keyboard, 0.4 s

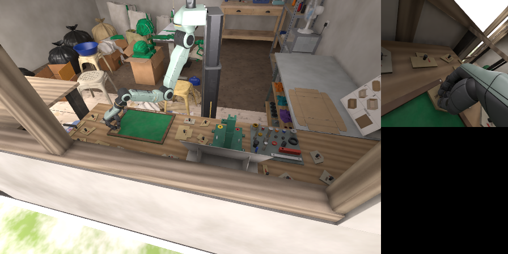R -548 849 873, 0 100 -3, -96 0 -27, 5, tips 20 42 148, 31 65 150, 8 68 150, -13 50 71. Base. Camera 886, -2 70 71, 100 2 0

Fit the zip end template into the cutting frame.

> a1 f2 s1 x5
